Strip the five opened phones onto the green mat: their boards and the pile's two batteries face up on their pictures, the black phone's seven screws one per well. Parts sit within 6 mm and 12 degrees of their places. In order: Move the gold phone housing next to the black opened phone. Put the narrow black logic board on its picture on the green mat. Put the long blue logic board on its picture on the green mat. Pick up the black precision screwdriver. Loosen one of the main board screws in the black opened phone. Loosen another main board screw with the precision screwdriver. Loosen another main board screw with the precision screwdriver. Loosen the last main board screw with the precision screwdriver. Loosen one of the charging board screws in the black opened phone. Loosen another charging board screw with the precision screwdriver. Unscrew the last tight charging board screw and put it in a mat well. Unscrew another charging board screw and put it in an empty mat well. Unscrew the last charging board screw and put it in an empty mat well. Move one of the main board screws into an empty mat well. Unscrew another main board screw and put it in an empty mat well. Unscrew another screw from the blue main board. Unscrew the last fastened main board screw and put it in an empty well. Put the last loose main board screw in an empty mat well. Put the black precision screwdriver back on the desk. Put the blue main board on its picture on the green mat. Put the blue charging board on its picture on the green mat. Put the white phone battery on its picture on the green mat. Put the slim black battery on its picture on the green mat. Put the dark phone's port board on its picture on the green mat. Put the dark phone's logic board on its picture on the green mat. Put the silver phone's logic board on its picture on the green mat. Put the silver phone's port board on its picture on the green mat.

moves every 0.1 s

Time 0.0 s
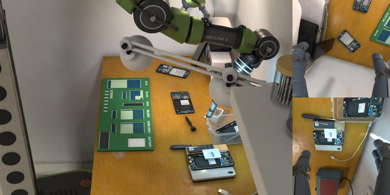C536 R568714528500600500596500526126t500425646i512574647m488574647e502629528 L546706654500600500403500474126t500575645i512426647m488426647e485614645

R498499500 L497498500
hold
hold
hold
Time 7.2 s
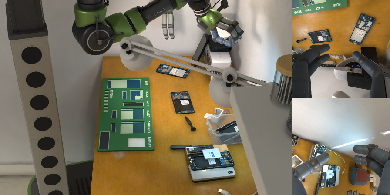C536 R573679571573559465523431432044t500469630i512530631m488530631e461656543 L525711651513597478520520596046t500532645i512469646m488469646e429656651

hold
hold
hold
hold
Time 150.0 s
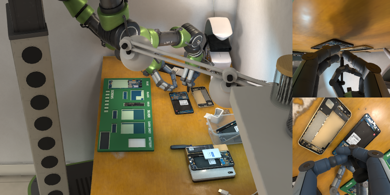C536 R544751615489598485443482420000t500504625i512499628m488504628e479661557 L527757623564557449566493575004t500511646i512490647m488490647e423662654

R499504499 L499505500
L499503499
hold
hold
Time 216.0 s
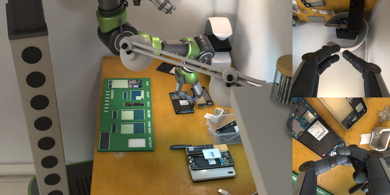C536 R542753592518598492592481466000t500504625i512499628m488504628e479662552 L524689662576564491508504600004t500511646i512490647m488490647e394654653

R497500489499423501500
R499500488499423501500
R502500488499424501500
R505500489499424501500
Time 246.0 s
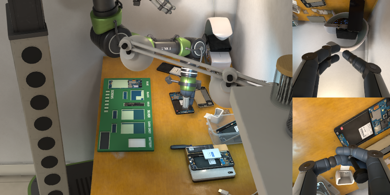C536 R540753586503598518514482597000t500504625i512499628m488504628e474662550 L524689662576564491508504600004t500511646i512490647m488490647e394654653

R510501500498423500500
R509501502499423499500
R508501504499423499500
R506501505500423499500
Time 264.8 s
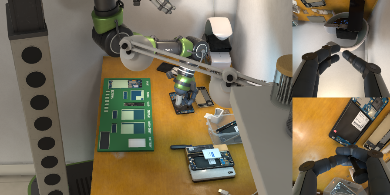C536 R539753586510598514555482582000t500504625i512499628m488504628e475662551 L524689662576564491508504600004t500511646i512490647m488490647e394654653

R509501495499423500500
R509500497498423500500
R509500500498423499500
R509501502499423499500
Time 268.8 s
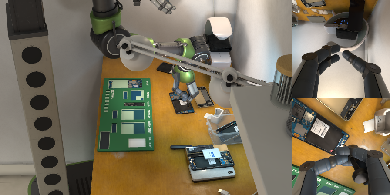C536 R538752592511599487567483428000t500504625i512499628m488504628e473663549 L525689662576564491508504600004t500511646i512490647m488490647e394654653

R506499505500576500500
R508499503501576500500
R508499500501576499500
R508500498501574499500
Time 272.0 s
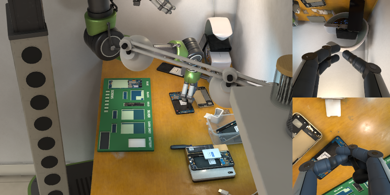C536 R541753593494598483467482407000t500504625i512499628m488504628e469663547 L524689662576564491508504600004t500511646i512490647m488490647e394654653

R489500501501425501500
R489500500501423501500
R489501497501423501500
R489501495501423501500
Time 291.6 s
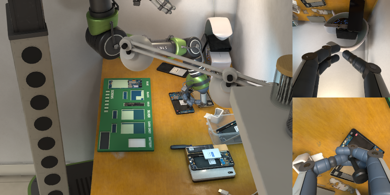C536 R544753587486598510418483554000t500504625i512499628m488504628e470663548 L524689662576564491508504600004t500511646i512490647m488490647e394654653

R503500509500426499500
R501500509500430499500
R500500508500440499500
R499500505500461499500
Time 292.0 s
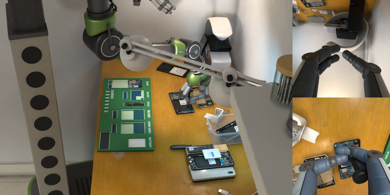C536 R544753590483598497403483480000t500504625i512499628m488504628e468663547 L524689662576564491508504600004t500511646i512490647m488490647e394654653

R498500501
R498498499
R498496499
R499493499
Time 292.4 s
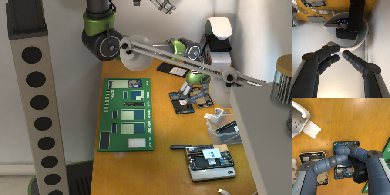C536 R544753590484599496406483471000t500504625i512499628m488504628e467663546 L524689662576564491508504600004t500511646i512490647m488490647e394654653

R499492500
hold
hold
hold
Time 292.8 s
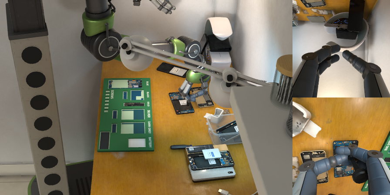C536 R544751591484599496406483472000t500504625i512499628m488504628e467663546 L524689662576564491508504600004t500511646i512490647m488490647e394654653

R499495499
R496491500
R481489502497502498500
R463491506493504497500
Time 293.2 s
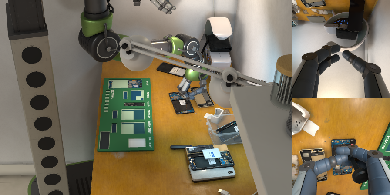C536 R541748591485599494405484473000t500504625i512499628m488504628e465663545 L525689662576564491508504600004t500511646i512490647m488490647e394654653

R447495509489506496500
R440498510488507496500
R437500510487508496500
R436501510487508496500
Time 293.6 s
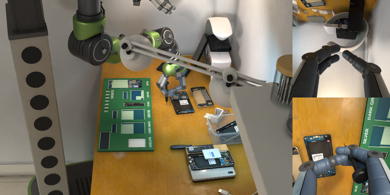C536 R521748594489598481403485483000t500504625i512499628m488504628e459663538 L524689662577564491508504600004t500511646i512490647m488490647e394654653

R437500510487509496500
R437501511487509497500
R436501511486509498500
R436501511485509498500
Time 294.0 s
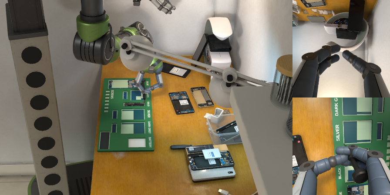C536 R499748597491594467401489495000t500504625i512499628m488504628e462663537 L524689662576564491508504600004t500511646i512490647m488490647e394654653

R435501510486509499500
R435500509488510499500
R435500507490510500500
R437500505491510500500
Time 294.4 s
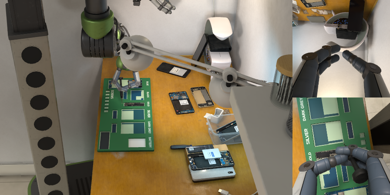C536 R478748600489589456401492507000t500504625i512499628m488504628e465663545 L524689662576564491508504600004t500511646i512490647m488490647e394654653

R448504504492508500500
R462507503494506501500
R479509501496504501500
R490508500
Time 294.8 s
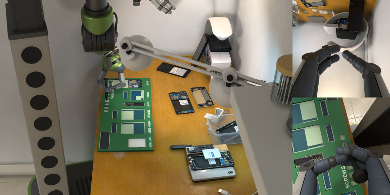C536 R466750601487586451401493514000t500504625i512499628m488504628e464663553 L524689662577564491508504600004t500511646i512490647m488490647e394654653

R497505500
hold
hold
hold
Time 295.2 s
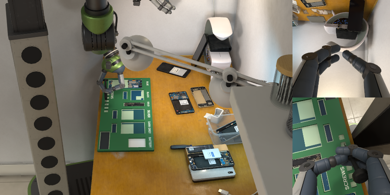C536 R465751601486586450401492515000t500504625i512499628m488504628e464663555 L524689662576564491508504600004t500511646i512490647m488490647e394654653

R500504500
R501507499
R502509499
R503508500
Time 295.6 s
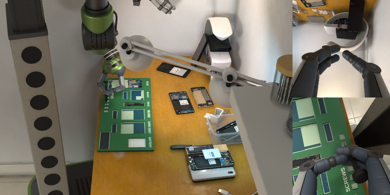C536 R466754601486586450401492515000t500504625i512499628m488504628e464662556 L524689662576564491508504600004t500511646i512490647m488490647e394654653

R504505500
R504502500
R504500499
R504500499
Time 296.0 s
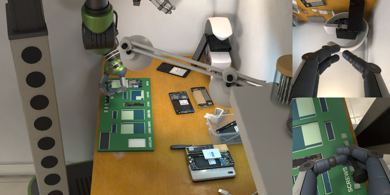C536 R467754601486586450401492515000t500504625i512499628m488504628e464662557 L524689662576564491508504600004t500511646i512490647m488490647e394654653

R503499499
R503498500
R503497500
R503495500
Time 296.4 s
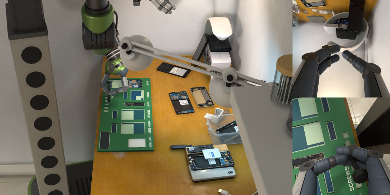C536 R468754601486586450401492515000t500504625i512499628m488504628e464662556 L524689662576564491508504600004t500511646i512490647m488490647e394654653

R503493499
R503491499
R502493499
hold
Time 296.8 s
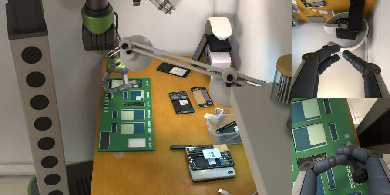C536 R469751601486586451401492515000t500504625i512499628m488504628e464663555 L524689662576564491508504600004t500511646i512490647m488490647e394654653

hold
hold
R509496499502512499500
R519493498505526498500
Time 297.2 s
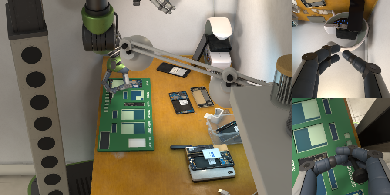C536 R471751601483586452402493521000t500504625i512499628m488504628e464663554 L524689662577564491508504600004t500511646i512490647m488490647e394654653

R531489497508542496500
R538487495510553494500
R543486494511559492500
R544486493511561490500
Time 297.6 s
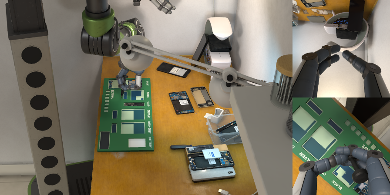C536 R483747600468592479432492573000t500504625i512499628m488504628e466663548 L524689662576564491508504600004t500511646i512490647m488490647e394654653

R543488494511560488500
R541489494511560486500
R539493494509561487500
R536495494507561488500
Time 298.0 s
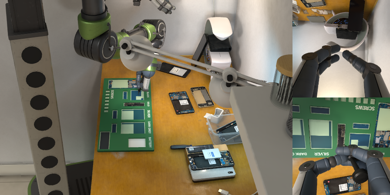C536 R497744599479597512495487599000t500504625i512499628m488504628e463663542 L524689662576564491508504600004t500511646i512490647m488490647e394654653

R532498495504562492500
R528499495502562495500
R526500496499563499500
R526501496497563501500
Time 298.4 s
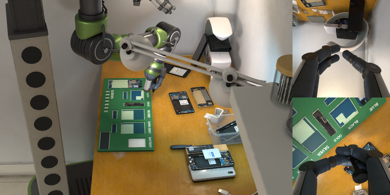C536 R508743598497597523562484577000t500504625i512499628m488504628e461663541 L524689662576564491508504600004t500511646i512490647m488490647e394654653

R527503496495563504500
R527504496493563505500
R527505496494563504500
R527505496495563502500
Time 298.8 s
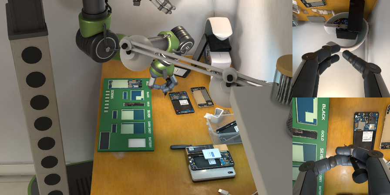C536 R517745597506599514598491516000t500504625i512499628m488504628e464663544 L524689662576564491508504600004t500511646i512490647m488490647e394654653

R527505496496563500500
R527505496496563500500
R525505496496563500500
R524504496496564501500
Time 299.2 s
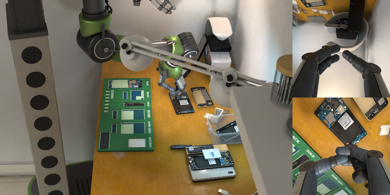C536 R527747595512599501583491445000t500504625i512499628m488504628e464663544 L524689662576564491508504600004t500511646i512490647m488490647e394654653

R521503496496564501500
R519502496496564502500
R516501495497563502500
R515500495497563502500
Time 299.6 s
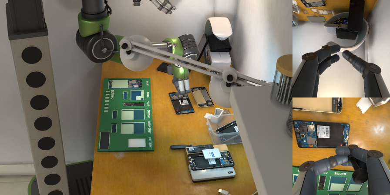C536 R534748594505599489524488404000t500504625i512499628m488504628e463663544 L524689662576564491508504600004t500511646i512490647m488490647e394654653

R513499494498563502500
R512499495498563503500
R510500495499563503500
R509502496499560503500
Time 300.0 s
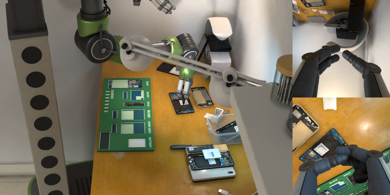C536 R538748592492599487453485413000t500504625i512499628m488504628e462663543 L524689662576564491508504600004t500511646i512490647m488490647e394654653

R507506497500544502500
R505511498500525501500
R502512499500510500500
R500510499
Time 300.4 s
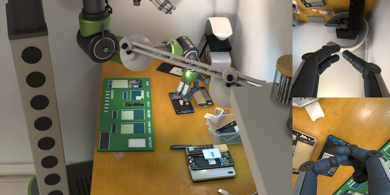C536 R539751591487599490429484431000t500504625i512499628m488504628e464663544 L524689662576564491508504600004t500511646i512490647m488490647e394654653

hold
hold
hold
hold
